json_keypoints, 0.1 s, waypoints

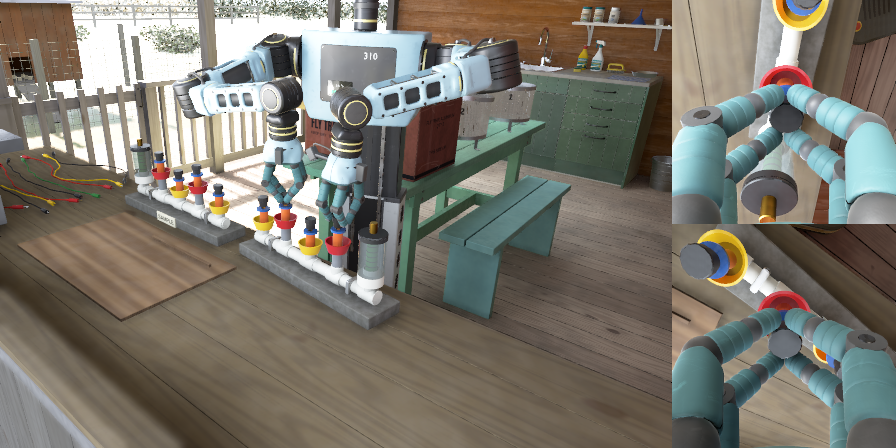R 418 -73 1063, -9 -2 -100, -19 98 0, 2, tips 19 -9 130, 19 8 130, -19 8 130, -19 -8 130. L 500 79 1064, -2 -8 -100, -95 32 0, 1, tips 19 10 129, 19 -8 130, -19 -9 130, -19 8 130. Base. Camera 1413 355 1465, -88 -27 -40, -31 95 3
{"right": {"points": [428.8, -71.2, 1182.3, 419.9, -83.8, 1062.8, 415.9, -62.5, 1062.8], "thumb": [19.0, -9.4, 129.7], "index": [18.6, 8.5, 129.9], "middle": [-18.6, 8.2, 129.7], "ring": [-18.6, -7.8, 130.0]}, "left": {"points": [502.9, 88.6, 1183.2, 490.0, 82.2, 1063.5, 510.1, 75.3, 1063.6], "thumb": [18.8, 9.8, 129.5], "index": [18.6, -7.7, 129.5], "middle": [-18.6, -8.7, 129.5], "ring": [-18.6, 7.8, 129.8]}, "base": [0.0, 0.0, 0.000]}

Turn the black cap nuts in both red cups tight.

{"right": {"points": [423.2, -62.9, 1182.9, 435.4, -81.3, 1063.3, 400.5, -63.9, 1063.5], "thumb": [19.0, -16.5, 130.9], "index": [18.6, 18.1, 131.0], "middle": [-18.6, 16.7, 131.3], "ring": [-18.6, -17.1, 130.9]}, "left": {"points": [493.7, 87.8, 1183.4, 482.9, 68.1, 1063.8, 515.7, 90.6, 1063.8], "thumb": [18.5, 17.6, 131.3], "index": [18.6, -17.3, 130.8], "middle": [-18.6, -16.0, 130.8], "ring": [-18.6, 17.2, 131.1]}, "base": [-0.3, 0.0, 0.000]}
